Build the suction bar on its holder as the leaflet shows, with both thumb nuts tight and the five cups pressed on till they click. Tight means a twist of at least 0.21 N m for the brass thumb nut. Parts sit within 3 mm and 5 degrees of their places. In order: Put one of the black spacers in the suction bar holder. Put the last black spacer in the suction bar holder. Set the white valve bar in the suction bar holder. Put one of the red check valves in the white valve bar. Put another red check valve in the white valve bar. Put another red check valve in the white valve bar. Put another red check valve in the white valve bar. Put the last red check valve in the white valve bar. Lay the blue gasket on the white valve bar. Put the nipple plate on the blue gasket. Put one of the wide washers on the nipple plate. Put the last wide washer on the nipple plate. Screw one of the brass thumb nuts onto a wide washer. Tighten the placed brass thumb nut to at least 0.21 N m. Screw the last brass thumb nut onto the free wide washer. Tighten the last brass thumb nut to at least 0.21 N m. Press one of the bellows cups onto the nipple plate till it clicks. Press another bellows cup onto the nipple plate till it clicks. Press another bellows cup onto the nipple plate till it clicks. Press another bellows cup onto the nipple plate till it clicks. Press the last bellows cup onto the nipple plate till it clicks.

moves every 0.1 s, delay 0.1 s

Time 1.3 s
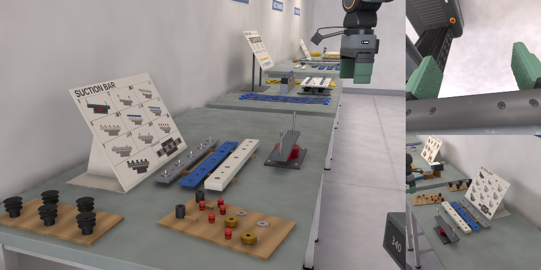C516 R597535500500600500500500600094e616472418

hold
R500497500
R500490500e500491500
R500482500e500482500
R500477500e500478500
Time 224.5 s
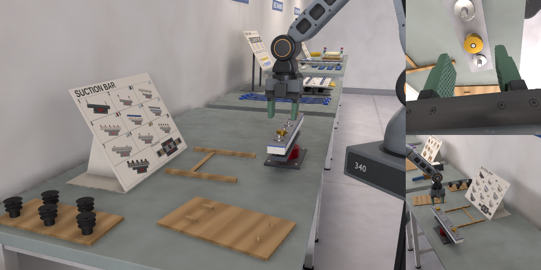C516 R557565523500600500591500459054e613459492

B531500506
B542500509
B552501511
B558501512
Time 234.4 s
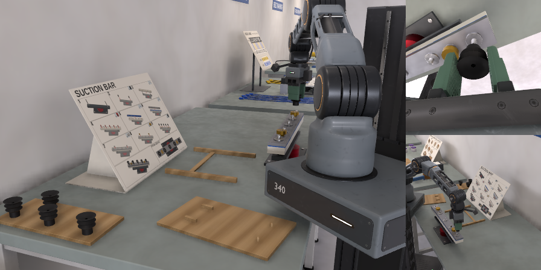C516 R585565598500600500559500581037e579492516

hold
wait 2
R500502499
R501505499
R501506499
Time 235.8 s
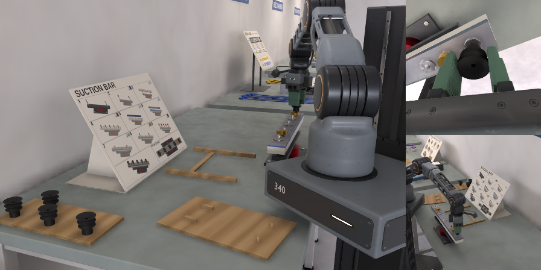C516 R585570597500600500559500581037e579493517

R500505500
R500506500
R500506500
hold
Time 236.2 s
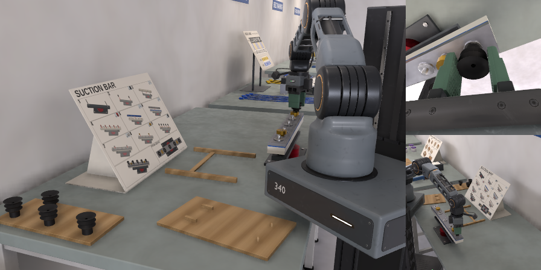C516 R585572597500600500559500581037e579494518

R500500501500500500500
hold
hold
hold
hold
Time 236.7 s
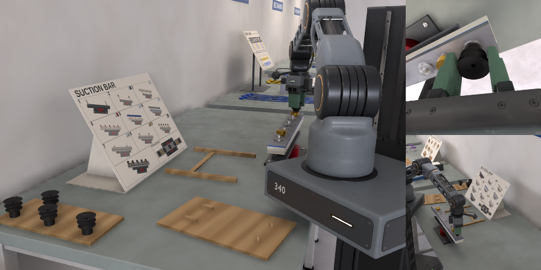C516 R585572597500600499559501581037e579494518

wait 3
R499499500
hold
hold
R500499500500500499514
R500499500500500499513
R500499500500500500500
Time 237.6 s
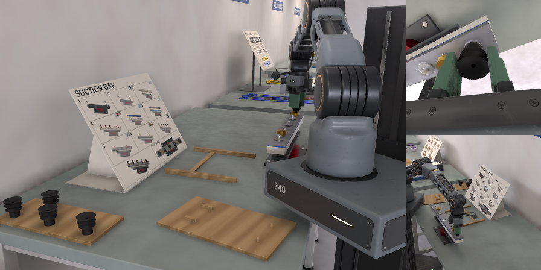C516 R585572597500600499559500581037e579494518

hold
R500500500
hold
hold
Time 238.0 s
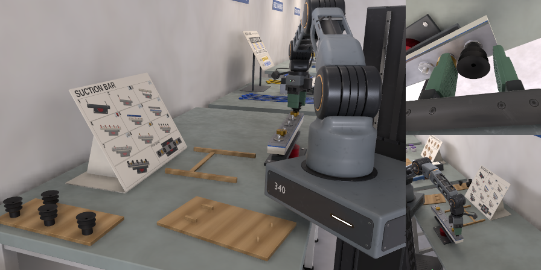C516 R585572597500600499559500581050e579494517

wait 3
R498488498
R494477494500500500504
R481479479
R468489463
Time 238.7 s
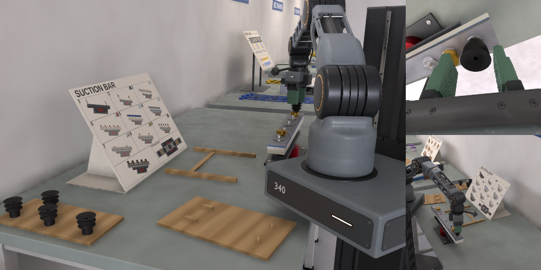C516 R584567596500600500559500581050e578491516

R459495453
R458498451
R458500451
R457501451
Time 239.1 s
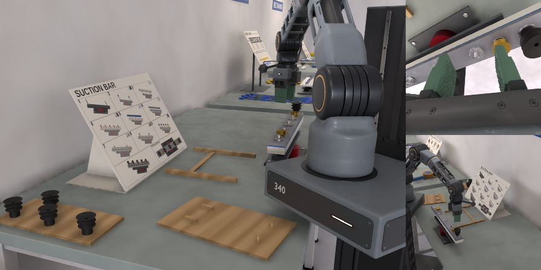C516 R569564578500600500559500581054e572475502

R456501450
R457502451
R457503451
R457504451
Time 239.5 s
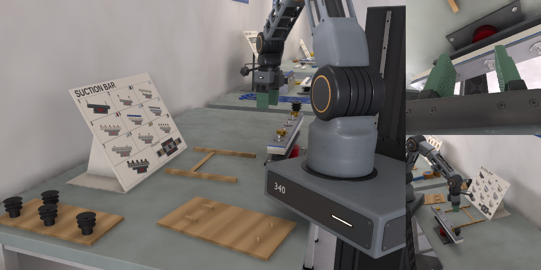C516 R550564557501600500559500581054e565466488

R458505451
R458506452
R457507452
R456508451
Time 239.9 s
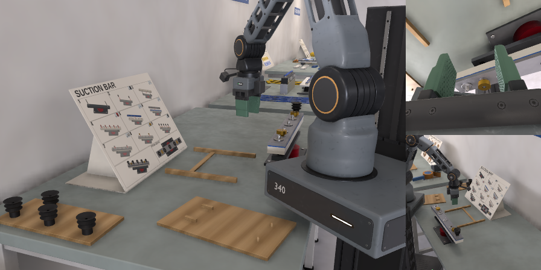C516 R530566533501600500559499581054e559461475

R457509451
R457509451
R457510451
R457510451
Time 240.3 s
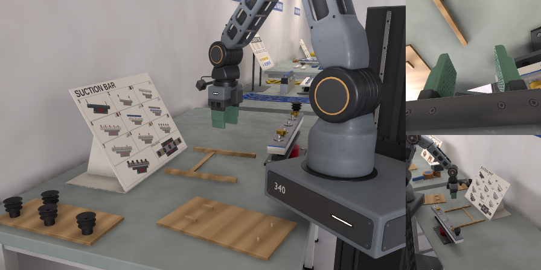C516 R514570515501600500559499581054e555461470

R457509452
R456509452
R456510451
R456510451
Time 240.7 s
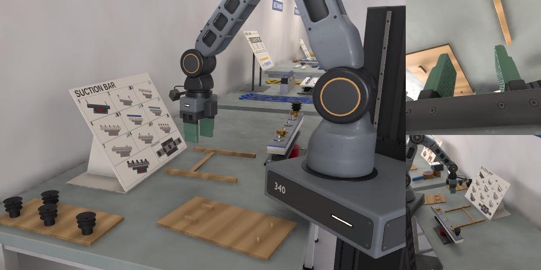C516 R495574494501600500559499581054e547462465

R457510451
R457509451
R456509451
R456510451
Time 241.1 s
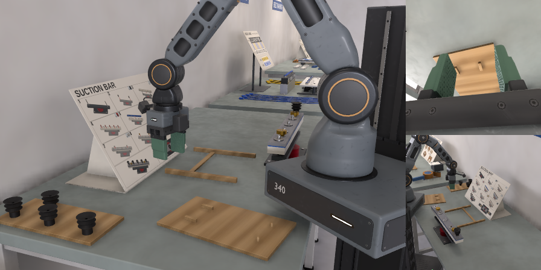C516 R477578473501600500559499581054e535467459

R457510451
R456510451
R456510450
R457511451500501500500
